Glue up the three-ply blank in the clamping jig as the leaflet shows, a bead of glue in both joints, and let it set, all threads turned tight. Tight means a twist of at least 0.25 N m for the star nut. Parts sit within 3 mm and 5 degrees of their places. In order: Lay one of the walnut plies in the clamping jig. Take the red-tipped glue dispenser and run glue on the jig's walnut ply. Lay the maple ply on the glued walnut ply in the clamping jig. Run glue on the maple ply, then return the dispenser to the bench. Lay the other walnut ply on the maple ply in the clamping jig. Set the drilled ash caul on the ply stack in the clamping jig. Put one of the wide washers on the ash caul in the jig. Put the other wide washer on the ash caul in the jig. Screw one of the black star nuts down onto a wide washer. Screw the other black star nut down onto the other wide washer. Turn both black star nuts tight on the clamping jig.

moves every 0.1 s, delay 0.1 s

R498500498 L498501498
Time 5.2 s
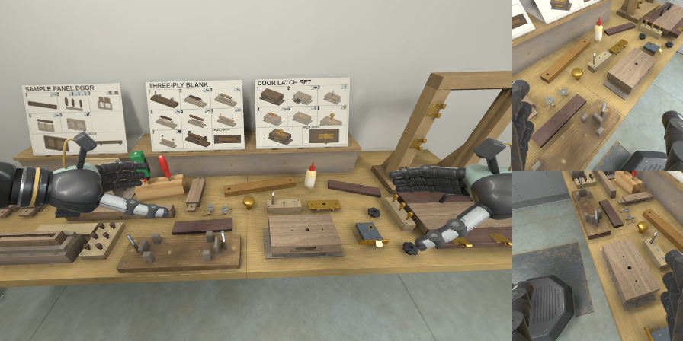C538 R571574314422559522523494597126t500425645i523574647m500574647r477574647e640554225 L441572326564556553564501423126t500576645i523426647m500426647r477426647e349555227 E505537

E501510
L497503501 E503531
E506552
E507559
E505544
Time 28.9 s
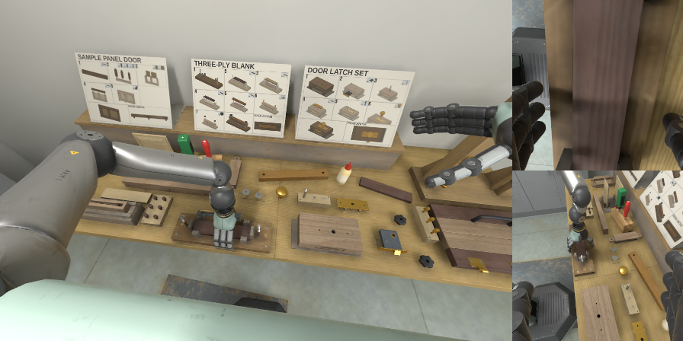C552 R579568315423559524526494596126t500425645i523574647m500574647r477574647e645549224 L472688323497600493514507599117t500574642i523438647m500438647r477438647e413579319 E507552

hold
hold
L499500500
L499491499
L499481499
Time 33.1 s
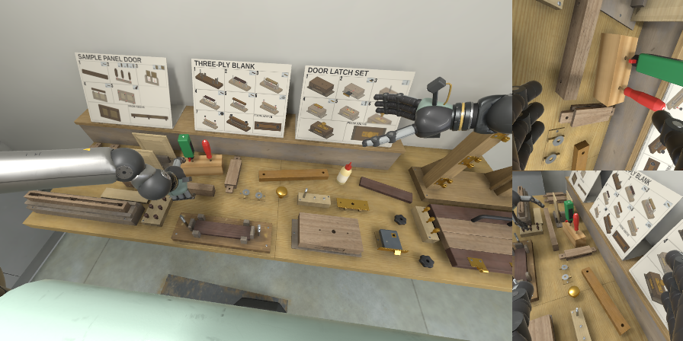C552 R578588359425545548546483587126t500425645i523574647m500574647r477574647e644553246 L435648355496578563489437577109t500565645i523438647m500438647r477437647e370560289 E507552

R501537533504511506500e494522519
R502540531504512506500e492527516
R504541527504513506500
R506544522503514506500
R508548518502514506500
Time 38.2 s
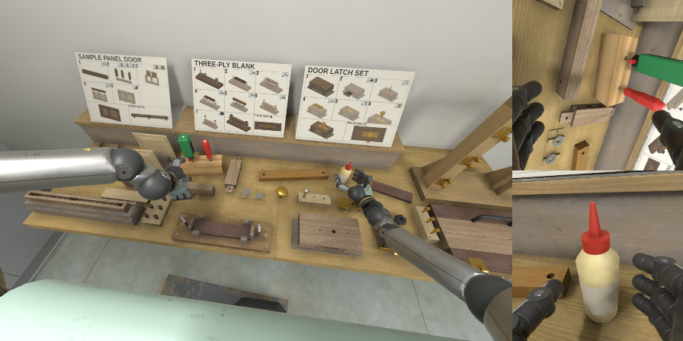C552 R600682384487526596599500514069t500456645i523542646m500542646r477542646e612614258 L435647355496578563489437577109t500565645i523438647m500438647r477437647e370560289 E507552

L500501499
hold
hold
hold
hold
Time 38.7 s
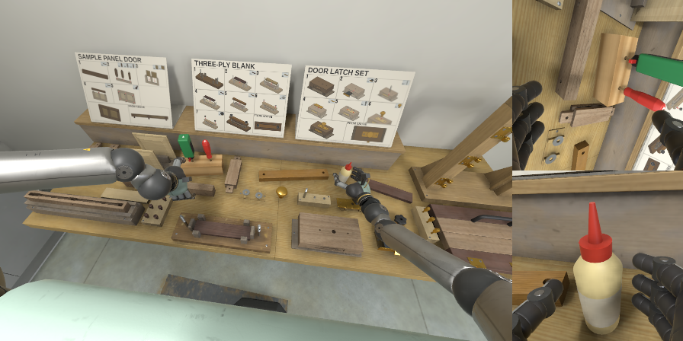C552 R599683386487526596599500514069t500456645i523542646m500542646r477542646e610615260 L435647355496578563489437577109t500565645i523438647m500438647r477437647e370560289 E507552

R500501499
R500501499
hold
R501501499
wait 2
Rt500503500i500496500m500496500r500496500
Rt500505500i500495500m500495500r500495500
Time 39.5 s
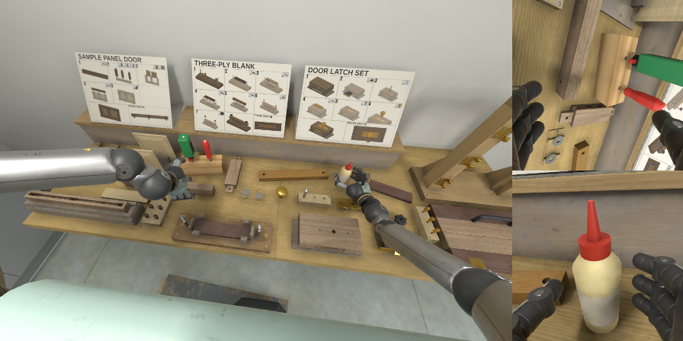C552 R599683386487526596599500514069t500456645i523542646m500542646r477542646e610615260 L435648355496578563489437577109t500565645i523438647m500438647r477437647e370560289 E507552

Ri500495500m500495500r500495500
Rt500505500i500495500m500495500r500495500
Rt500505500i500495500m500495500r500495500
Rt500505500i500495500m500495500r500495500
Rt500505500i500495500m500495500r500495500
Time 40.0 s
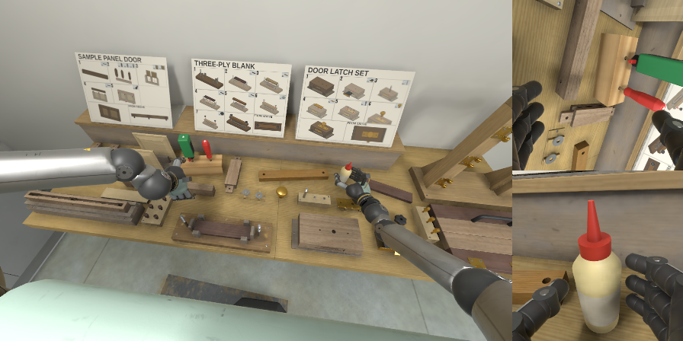C552 R599683386487526596599500514055t500462645i523535646m500535646r477535646e610615260 L435648355496578563489437577109t500565645i523438647m500438647r477437647e370560289 E507552

Rt500505500i500495500m500495500r500495500
Rt500505500i500495500m500495500r500495500
Rt500505500i500495500m500495500r500495500
Rt500506500i500495500m500495500r500495500
Rt500506500i500495500m500501500r500495500
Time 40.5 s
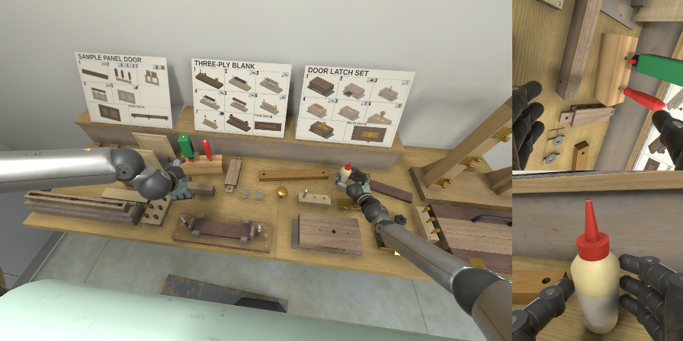C552 R599683386487526596599500514043t500468645i523528646m500529647r477528646e610615260 L435648355496578563489437577109t500565645i523438647m500438647r477437647e370560289 E507552

Rt500501500i500500501r500495500
Rt500512497i500495499m500494499r500495499
Rt500524492i500488497m500487497r500489497
Rt500533486i500482494m500482495r500484495
R500495500r500483494
R500485499i500481494m500482495r500482494
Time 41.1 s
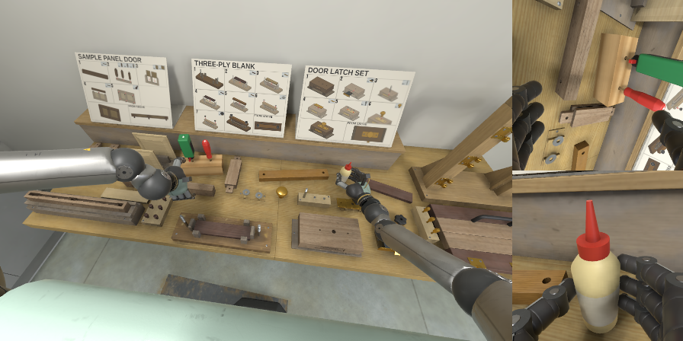C552 R599683386487526596599500514038t500472645i523527647m500527646r477526647e610615260 L435648355496578563489437577109t500565645i523438647m500438647r477437647e370560289 E507552

R499475499
R498472497501499499500
R491471491502498495500
R481469483503496490500
R471467476505494484500
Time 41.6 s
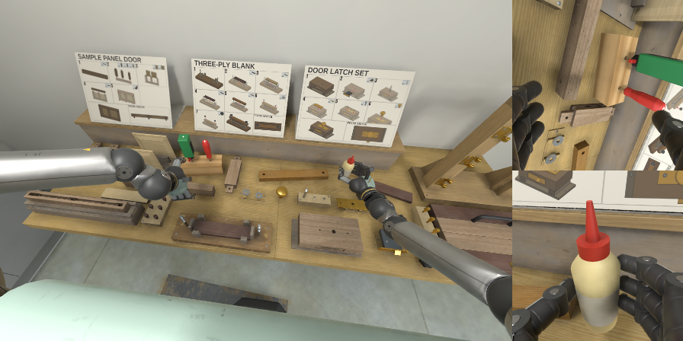C552 R596669384486525596599494515037t500472645i523526647m500527646r477526646e619609255 L435648355496578563489437577109t500565645i523438647m500438647r477437647e370560289 E507552

R465464472507492479500
R462464469509491475500
R461464468511490471500
R460468468512490469500
R458469466513490466500e507491494
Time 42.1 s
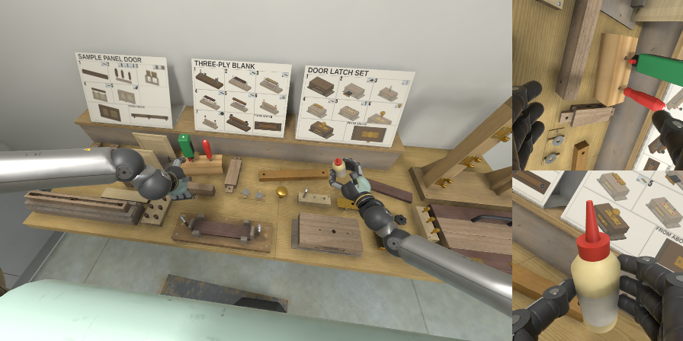C552 R577650368482518597582449525037t500472645i523526647m500527646r477526646e629601246 L435648355496578563489437577109t500565645i523438647m500438647r477437647e370560290 E507552

R457472464514491465500e504495496
R457475465514492465500
R456480464514493467500
R457482465513494471500
R465487471510496478500
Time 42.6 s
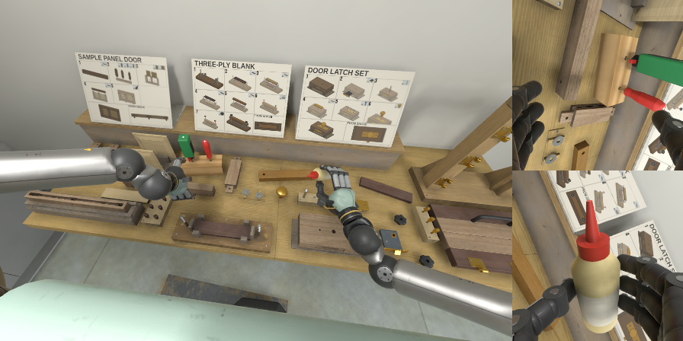C552 R554636349476507597532406515037t500472645i523526647m500527646r477526646e629601242 L435648355496578563489437577109t500565645i523438647m500438647r477437647e370560290 E507552

R473491478507498485500
R484496486505499492500
R494499494502499497500
R499500498
hold
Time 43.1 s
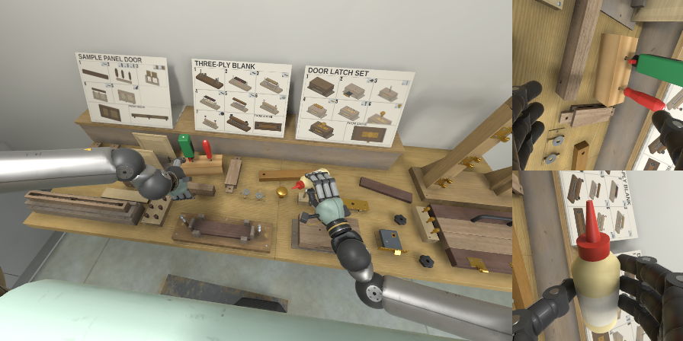C552 R544632341474504597512401507037t500472645i523526647m500527646r477526646e626606241 L436648355496578563489437577109t500565645i523438647m500438647r477437647e370560290 E507552

hold
hold
hold
R499501498
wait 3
B499502499
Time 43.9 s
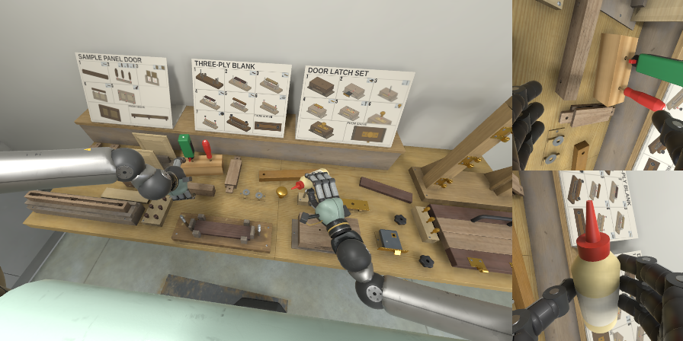C552 R544632341474504597513401507037t500472645i523526647m500527646r477526646e626606241 L436648355496578563489437577109t500565645i523438647m500438647r477437647e370560290 E507552

B497509496
B495519492
B492529488
B489539484
B487547480
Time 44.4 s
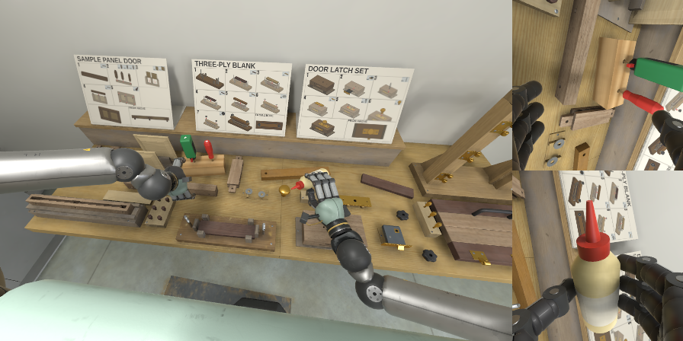C552 R543632340474504596513401507037t500472645i523526647m500527646r477526646e626606242 L435647355496578563489437577109t500565645i523438647m500438647r477437647e370560289 E507552

B486554477
B485558475
B484562474
B483565472
B483566472
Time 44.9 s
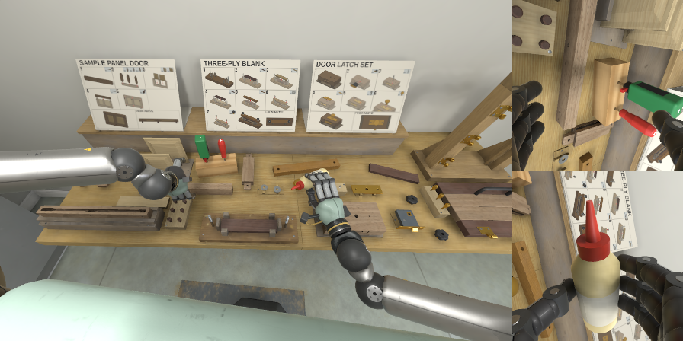C552 R544632341474504596513401507037t500472645i523526647m500527646r477526646e629606243 L435648355496578563489437577109t500565645i523438647m500438647r477437647e372560289 E507552

B483564473
B484560474
B485557476
B486552478
B488544481
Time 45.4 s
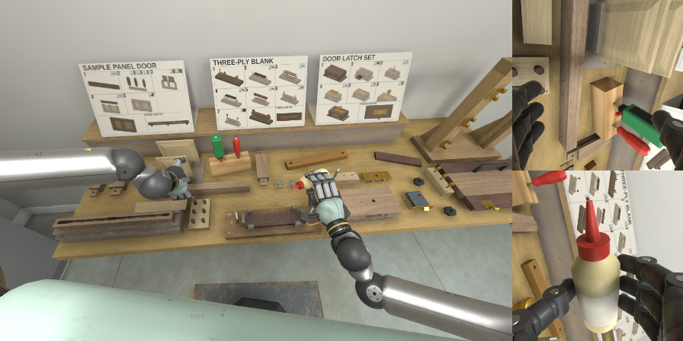C552 R544632341474504597512401507037t500472645i523526647m500527646r477526646e629606243 L436648355497578563489437577109t500565645i523438647m500438647r477437647e373561290 E507552

B490536484
B492528488
B495518493
B498508497
hold
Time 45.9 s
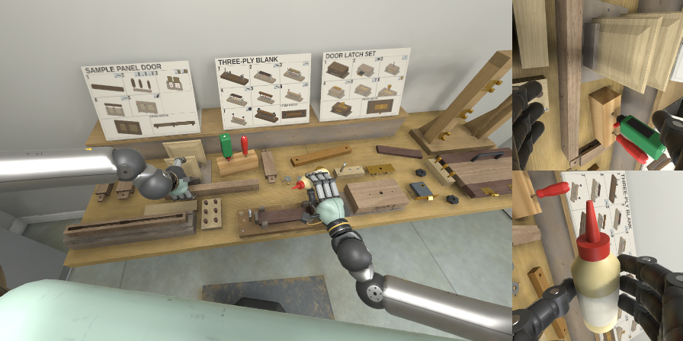C552 R545632341474504597512401507037t500472645i523526647m500527646r477526646e628606241 L436648355497578563489437577109t500565645i523438647m500438647r477437647e372561290 E507552

hold
R492507498503499492500 B500500500
R480513496507498483500
R472519495510498474500
R470522496513498467500
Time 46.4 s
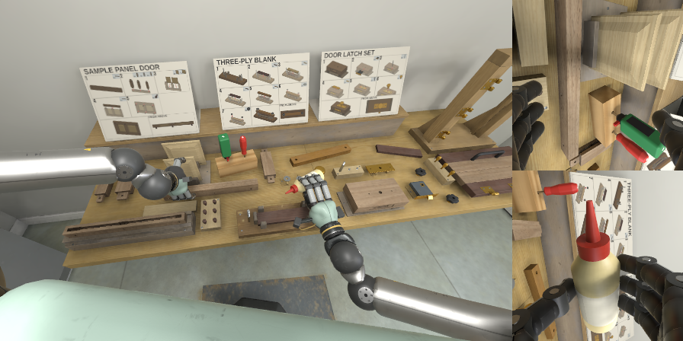C552 R539636340473502596495400500037t500472645i523526647m500527646r477526646e623610242 L435648355496578563489437577109t500565645i523438647m500438647r477437647e369560290 E507552

R471526497515498463500e476519513
R474528497516498462500
R474529497516498461500
R472532496516499462500
R471534496516500464500
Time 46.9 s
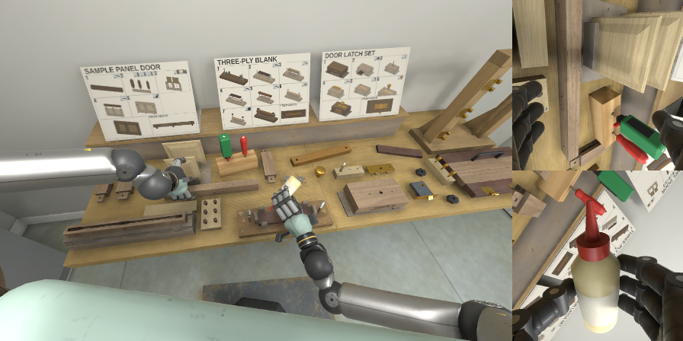C552 R523650339469495595433431474037t500472645i523526647m500527646r477526646e609621247 L436648355496578563489437577109t500565645i523438647m500438647r477437647e370561290 E507552

R472535496515501467500
R477530496511501475500e470513508
R484521497507501485500
R493511499503501493500
hold
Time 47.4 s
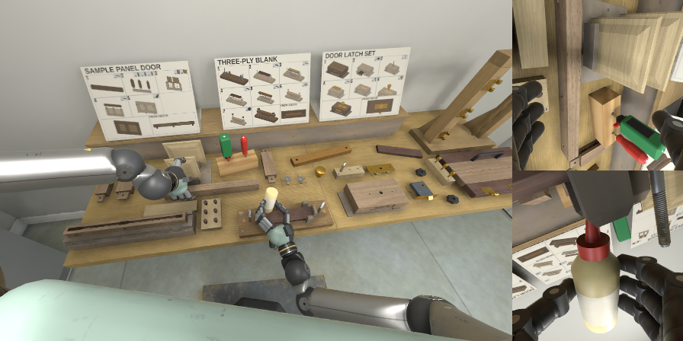C552 R511665337466489594410475465037t500472645i523526647m500527646r477526646e592630250 L436648355497578563489437577109t500565645i523438647m500438647r477437647e370560290 E507552

R501501499500500500500
hold
hold
hold
R501502501
R501503503
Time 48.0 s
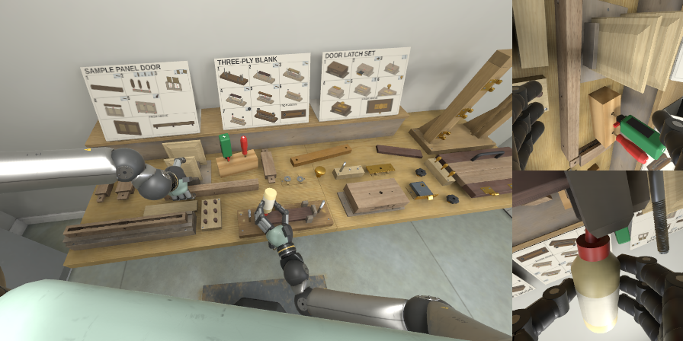C552 R511666337466490594410476465037t500472645i523526647m500527646r477526646e590631250 L436648355497578563489437577109t500565645i523438647m500438647r477437647e370561290 E507552

R501503503
R501503502
R501503500500500499500
R500503499
R501504499
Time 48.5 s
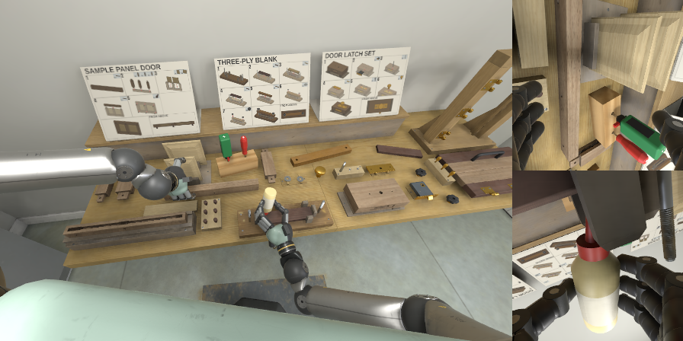C552 R511667339466490594409476465037t500472645i523526647m500527646r477526646e589631251 L436648355497578563489437577109t500565645i523438647m500438647r477437647e370561290 E507552

R501504499
R501504499
R501504499
R501503499
R501504499
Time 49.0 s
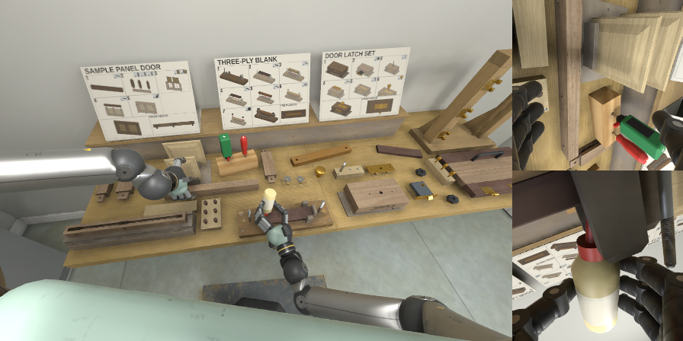C552 R511669339466490594409476465037t500472645i523527647m500527646r477526646e588631250 L436648355496578563489437577109t500565645i523438647m500438647r477437647e370561290 E507552

R501501499
hold
hold
hold
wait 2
R508500499502500498500
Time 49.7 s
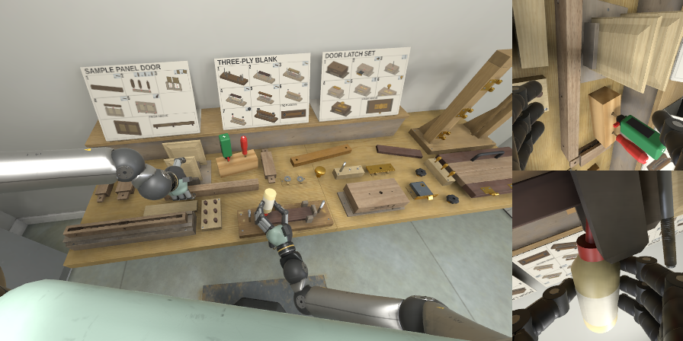C552 R511669339466490594409476465037t500472645i523527647m500527646r477526646e588631250 L436648355497578563489437577109t500565645i523438647m500438647r477437647e370561290 E507552

R515500500503500495500
R519500501503500493500
R519501501503500493500
R520501501503501493500
R519501500503501493500t500530488i500480493r500482494
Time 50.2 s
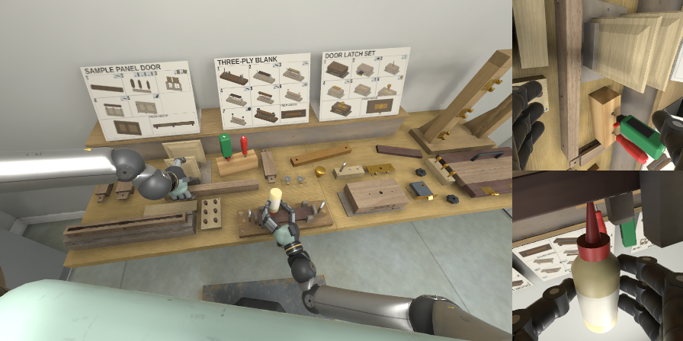C552 R518668340465489593408486464037t500472645i523527647m500527646r477526646e593629250 L436648355496578563489437577109t500565645i523438647m500438647r477437647e370561290 E507552

R519501500503501493500
R518501501503501493500
R519501501502501493500
R519501501502501494500
R519501501503501493500
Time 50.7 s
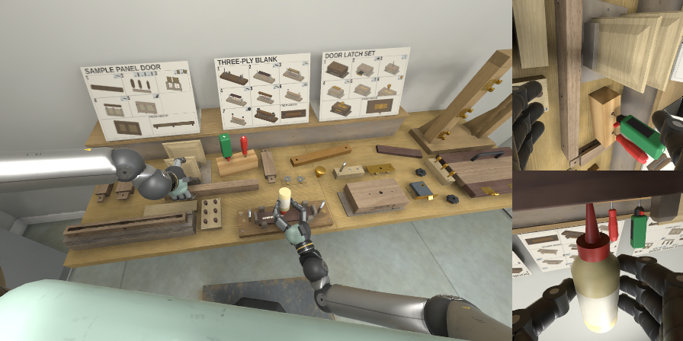C552 R527668340466489593406499466037t500472645i523526646m500527646r477526646e599626250 L436648355497578563489437577109t500565645i523438647m500438647r477437647e370561290 E507552

R518501500503500493500e512491504
R518501500503500493500
R518501501503501493500
R519501501503501494500
R518501501502501494500
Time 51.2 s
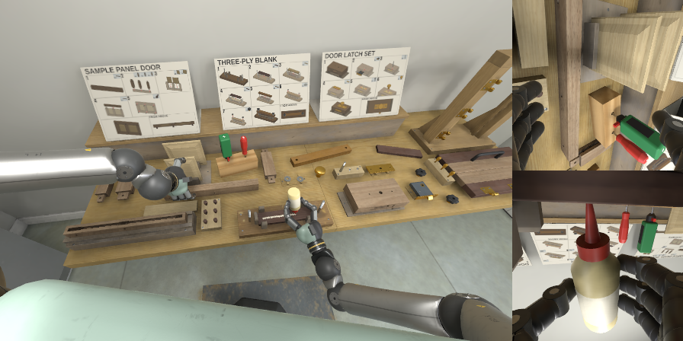C552 R537669341466489593407513467037t500472645i523526646m500527646r477526646e605623250 L436648355496578563489437577109t500565645i523438647m500438647r477437647e370561290 E507552

R518502501502501494500
R515502500502501495500
R509501500502500497500
hold
hold
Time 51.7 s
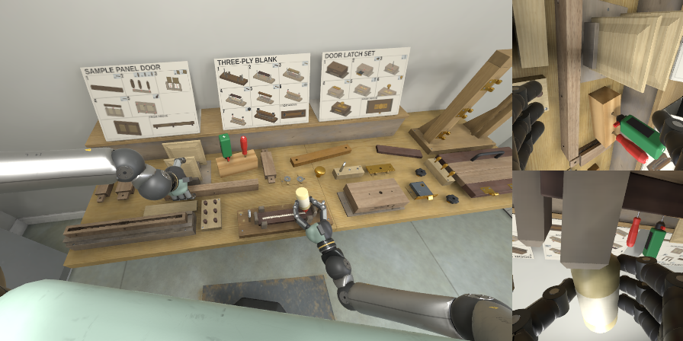C552 R545669342466489593408523469037t500472645i523526646m500527646r477526646e608621250 L436648355496578563489437577109t500565645i523438647m500438647r477437647e370561290 E507552

hold
R500491499 L488505500496500500500t500497500i500502499m500502499r500502499
R501481498 L474511501492500500500t500493500i500506499m500506499r500506499
R503475496 L460519502486499501500t500490500i500504500m500504500r500509500
R506472492500500501500e524480500 L451526502481499501500t500497500i500505500m500505500r500505500
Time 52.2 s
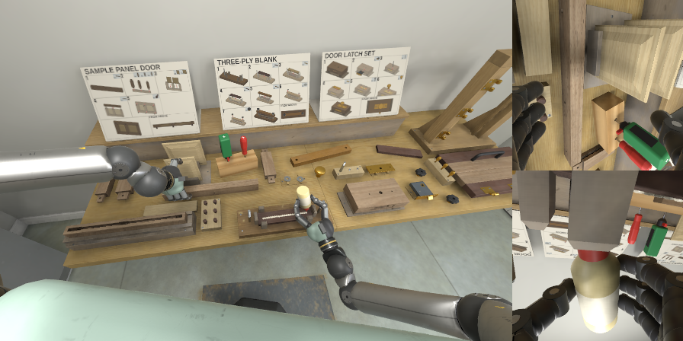C552 R545665342466489593408523469037t500472645i523526646m500527646r477526646e611619250 L430650355496581558489442581104t500562645i523440646m500441646r477440646e368560287 E507552

R514469484499500504500e530474494 L448531504477499500500t500499500i500505500m500505500r500504500
R521465477498499506500 L448536504475499500500t500499500
R525465472497499508500 L454536504474499499500t500497500r500502500
R526465470498499509500 L459536502474499497500t500496500
R526468470498499509500 L468529502478500497500i500503500m500502500r500503500
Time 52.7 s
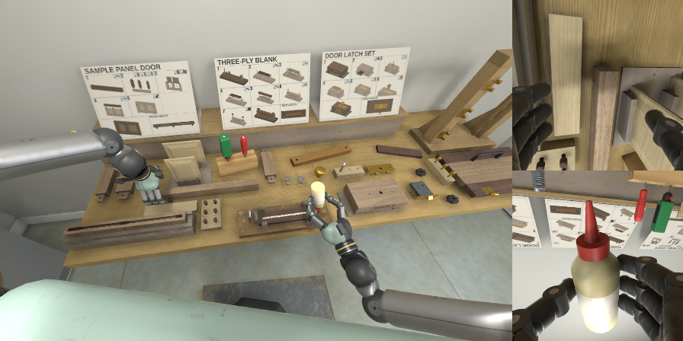C552 R554647333466490594407515468037t500472645i523526646m500527646r477526646e627605244 L403668357496598519488481597093t500558645i523447646m500447646r477446646e371561290 E507552

R526472470498499509500 L476522502483500497500t500501500i500500501m500500501r500501500
R522478474498499507500 L487512501491499498500t500499500
R516485481499499504500 L495504499497499500500i500499500m500499500r500499500
R509493489500499502500
R503498495501500501500
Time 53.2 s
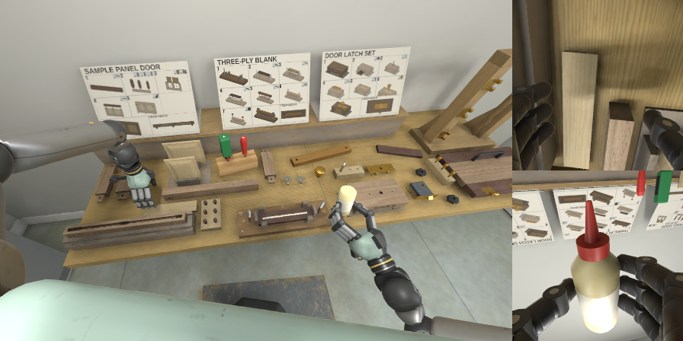C552 R566633319466490594406501466037t500472645i523526646m500527646r477526646e638589232 L392677357501600493487507599091t500556645i523447647m500447647r477448646e381566301 E507552

R500501499 L500501500
hold
hold
R500500499
hold
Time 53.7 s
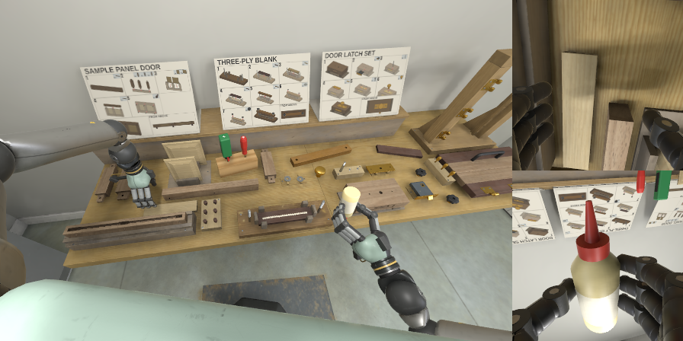C552 R566633318466489594406500466037t500472645i523526646m500527646r477526646e638589232 L392677357501600493487507599090t500555645i523447647m500447647r477447646e381566302 E507552

L502500499
L502500499
hold
hold
L501512497
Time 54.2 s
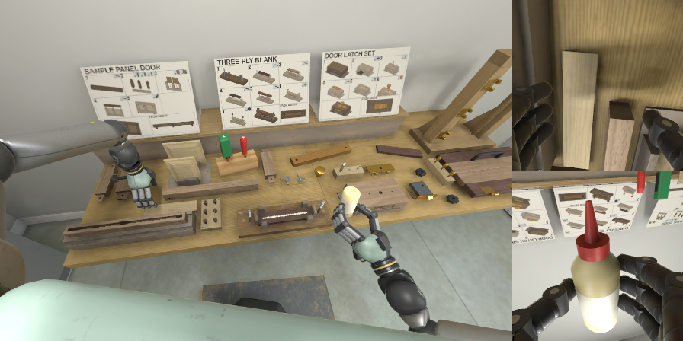C552 R566633318466489594406500466037t500472645i523526646m500527646r477526646e638589232 L393677357501600493487507599091t500555645i523447647m500447647r477447646e381566302 E507552

L502523495500501500500e506505503
L502525495
L502522497
L501520497
L500516498
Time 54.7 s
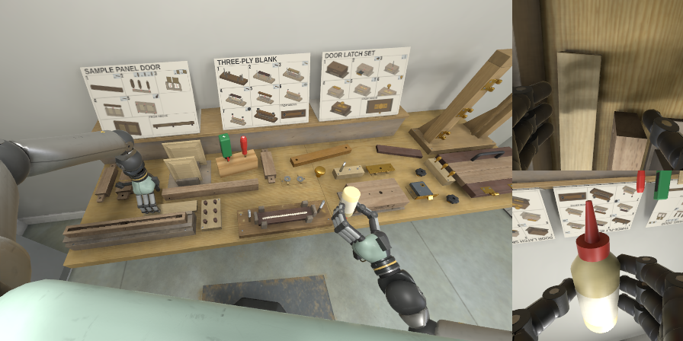C552 R566633318466489594406500466037t500472645i523526646m500527646r477526646e638589232 L394687356501600493487507599091t500555645i523447647m500447647r477447646e384570304 E507552

L500509499
hold
hold
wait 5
L500501499
L500502499
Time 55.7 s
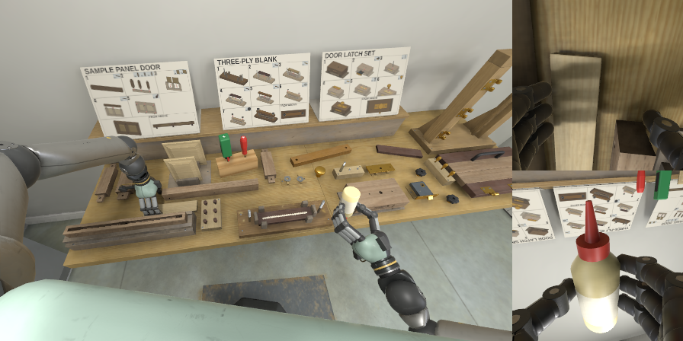C552 R566633318466489594406500466037t500472645i523526646m500527646r477526646e638589232 L394691356501600493487507599091t500555645i523447647m500447647r477447646e385573304 E507552

L500503499
Rr500481493 L500503499
L500503499
L500502499501500499500
L500502499
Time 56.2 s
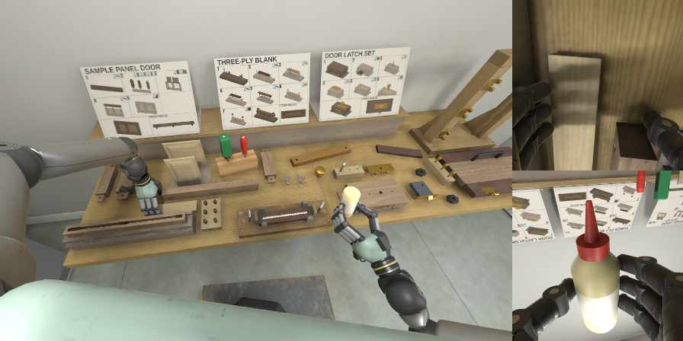C552 R566633318466489594406500466037t500472645i523526646m500527646r477526646e638589232 L394692356501600493487507599091t500555645i523447647m500447647r477447646e386573305 E507552

L499503499500500500500
L497503500
L495503501
L492503502m500501500
L489503503
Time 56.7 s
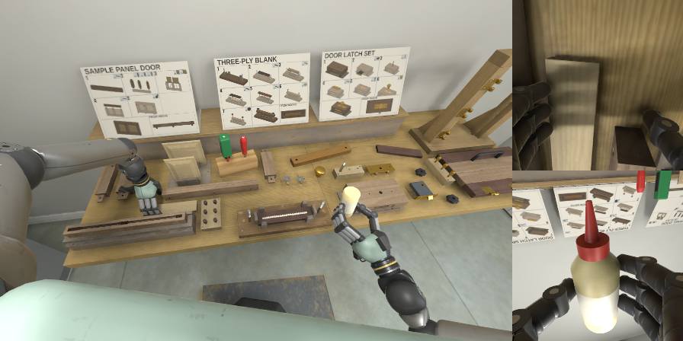C552 R566633318466489594406500466037t500472645i523526646m500527646r477526646e638589232 L392693356501600493487507599091t500555645i523446646m500446646r477446646e386574305 E507552

L487503503
L487503504r500502501
L487503504i500502501m500502501
L487503503
L489504502m500503501
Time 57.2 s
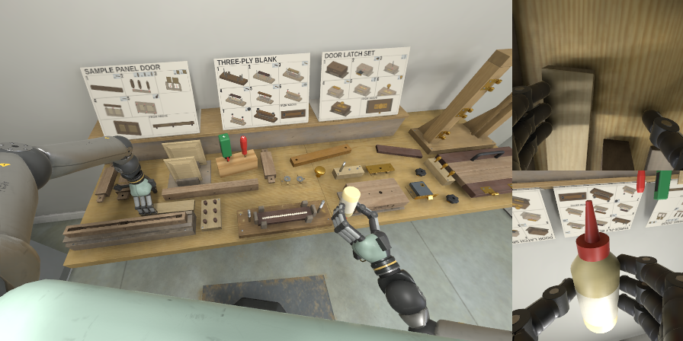C552 R566633318466489594406500466037t500472645i523526646m500527646r477526646e638589232 L386693358502600492487508599091t500555645i523446647m500446646r477445647e388575306 E507552

L492503502
Li500502500r500503500
Li500502500m500503500r500503500
Lr500504500
L498503500i500502500m500503500
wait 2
L497503501
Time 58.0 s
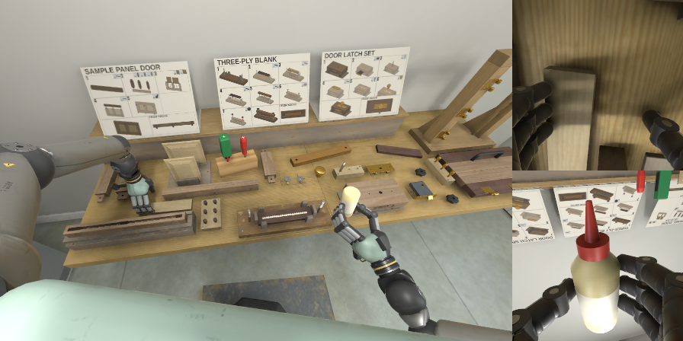C552 R566633318466489593406500466037t500472645i523526646m500527646r477526646e638589232 L384693359502600492487508599090t500555645i523447646m500447646r477447646e389576307 E507552

L495503502502500501500
L493503504
L491503505r500504501
L492503504
L494503503
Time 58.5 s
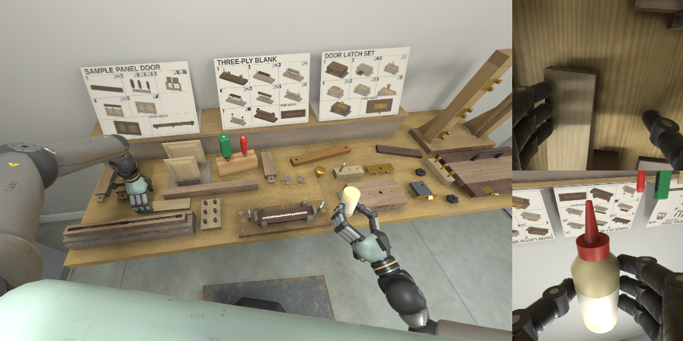C552 R566633318466489594406500466037t500472645i523526646m500527646r477526646e638589232 L381693361501600493487507599090t500555645i523447646m500447646r477447646e390576307 E507552

L495503502
hold
hold
hold
L502500498502501501500t500496500i500504500m500501500r500501500
L505498496t500493500i500507500r500501500
